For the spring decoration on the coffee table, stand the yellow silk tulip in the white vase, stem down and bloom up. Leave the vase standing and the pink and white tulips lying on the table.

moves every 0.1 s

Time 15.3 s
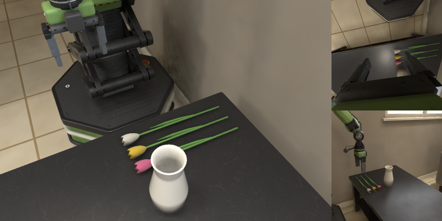C547 R451597384500600500589500545094e450486423

R500499501500500500460
R504502499500496500460
R510508496500490500460
R516513492500485500500
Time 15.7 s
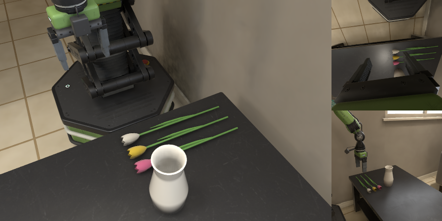C547 R454599383500600501584500554082e451488422

R519517491500483500460
R521518491499481500460
R522517491499481500472
R522517490500481499500
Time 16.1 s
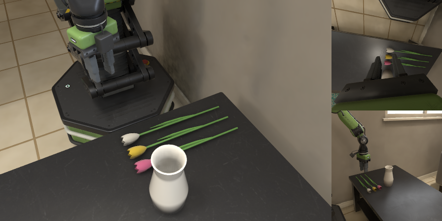C547 R463607378500600500566500575032e457495418

R522518490500481499500
R521519490499480500500
R522518491499480500500
R521518491500481500500
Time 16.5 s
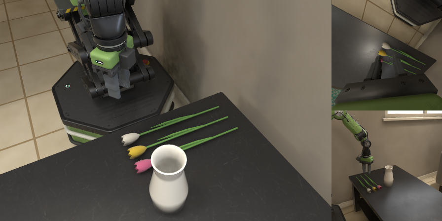C547 R472615375500600500544500590032e464505414

R520519491500481500500
R519519491499481499500
R518519492499481499500
R517519492500481500500
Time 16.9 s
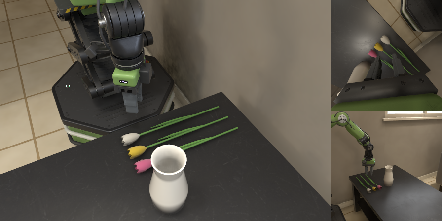C547 R481625370500600501513499599032e469516412

R516520493500481500500
R514520494499481499500
R512520495499481499500
R510520495499481500500
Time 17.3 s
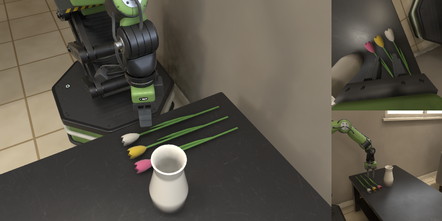C547 R487634367500600501484499599032e473527411

R508520496500480500500
R506518498500482500500
R503515499499486500500
R502511499499489499500
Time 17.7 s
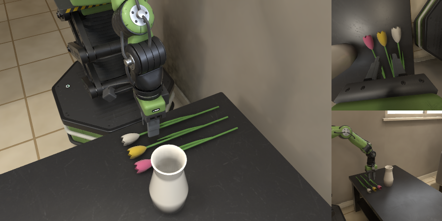C547 R490642366499600500460499592032e475538411

R500508499500492499500
R499504500500495500500
hold
R499499501
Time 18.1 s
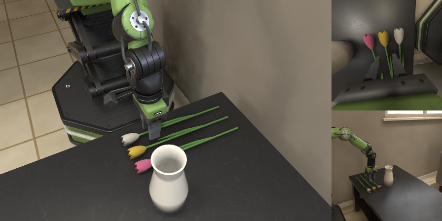C547 R490644366500600500454500589032e475541410

hold
hold
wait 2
R499497501
hold
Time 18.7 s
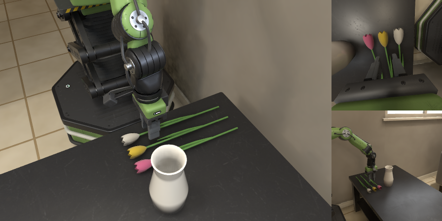C547 R489644366500600500454500589032e475540410

hold
hold
R501509500
R501521500
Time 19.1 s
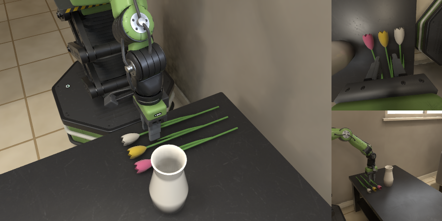C547 R490647366500600500454500589032e475542410

R500529500
R500530500
R500524500
R500517500
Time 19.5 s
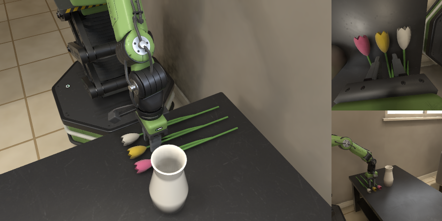C547 R490658366500600501454499589032e472556411

R500510500
R499505501
R499501500
hold
